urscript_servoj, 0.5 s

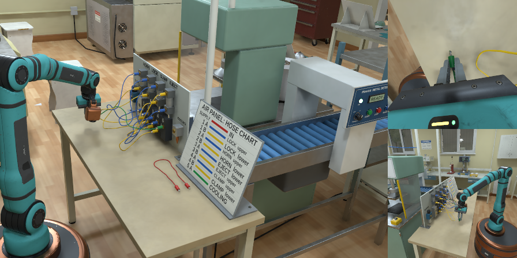R joints -24 -2 117 10 57 130, 572 268 69, 7 19 -98, 94 -35 0, 12. Camera -537 -1411 984, 68 59 -44, 68 -73 5
servoj([-0.4271, -0.0373, 2.0354, 0.1747, 0.9991, 2.2756])
rq_move(227)

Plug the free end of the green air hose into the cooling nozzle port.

servoj([-0.4165, -0.0612, 1.7984, 0.2128, 1.1705, 2.3879])
rq_move(255)
